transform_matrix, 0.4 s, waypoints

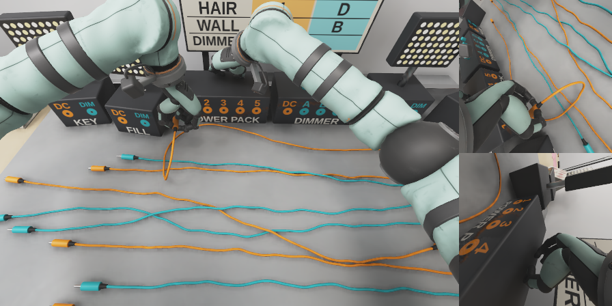R 740 -1 887, 55 -16 -82, 29 96 0, 8, tips 14 24 90, 15 55 91, 5 36 63. L 559 113 882, -3 49 -87, -15 86 49, 0, tips 15 -30 89, 16 -48 91, 6 -38 53. Base. Head 0 34. Camera 243 0 1206, 61 0 -79, 0 -100 0
right matrix: -0.787 0.285 0.548 0.740 0.233 0.958 -0.165 -0.001 -0.572 -0.002 -0.820 0.887; gripper: 0.008; thumb: 0.014 0.024 0.090; index: 0.015 0.055 0.091; middle: 0.005 0.036 0.063
left matrix: -0.989 -0.146 -0.026 0.559 -0.139 0.858 0.494 0.113 -0.050 0.492 -0.869 0.882; gripper: 0.000; thumb: 0.015 -0.030 0.089; index: 0.016 -0.048 0.091; middle: 0.006 -0.038 0.053
base: 0.000 0.000 0.000
head: -0.002 0.592

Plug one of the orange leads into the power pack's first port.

right matrix: -0.787 0.285 0.548 0.741 0.232 0.959 -0.165 -0.002 -0.572 -0.003 -0.820 0.882; thumb: 0.014 0.025 0.091
left matrix: -0.999 -0.027 0.021 0.608 -0.012 0.849 0.528 0.090 -0.032 0.527 -0.849 0.857; thumb: 0.018 -0.048 0.078; index: 0.020 -0.030 0.078
head: -0.005 0.589
